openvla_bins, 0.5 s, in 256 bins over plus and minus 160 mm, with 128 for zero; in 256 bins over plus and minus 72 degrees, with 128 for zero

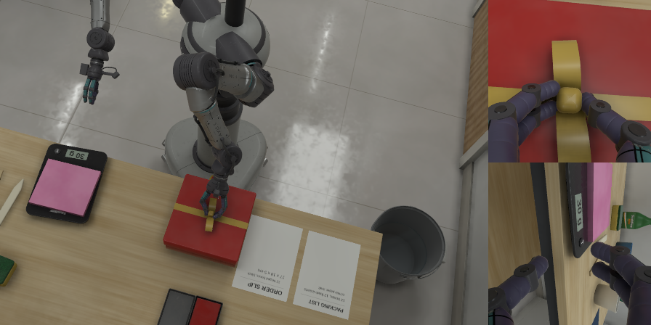R -436 -177 1525, -18 98 1, 0 1 -100, 29, tips 0 -20 96, 8 19 97, -8 20 96. L -85 131 1394, -25 91 33, -96 -27 4, 11, tips 0 11 96, 8 -12 97, -8 -12 96. Camera 1394, 9 -45 -89

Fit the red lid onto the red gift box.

128 128 128 128 128 128 87 128 128 128 128 128 128 128 128 128 127 132 137 128 128 128 0 128 128 128 128 128 128 128 128 128
